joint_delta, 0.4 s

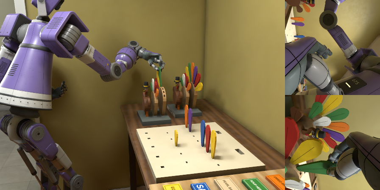R joints 64 7 -14 74 -55 -106 1, 541 -367 276, -50 -69 -52, 79 -61 4, 2, tips 14 38 124, 23 55 125, 7 54 126, -10 43 56. L joints -13 22 -18 106 134 -88 5, 104 34 236, -57 -44 70, -57 82 5, 96, tips 15 12 123, 21 -106 124, 4 -106 125, -13 -107 122. Torso joints 481. Base. Camera -870 -1258 583, 78 56 -27, 58 -82 -3

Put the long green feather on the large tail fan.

R501500500498500501501507t500496500i500504500m500504500r500500500 B500500500
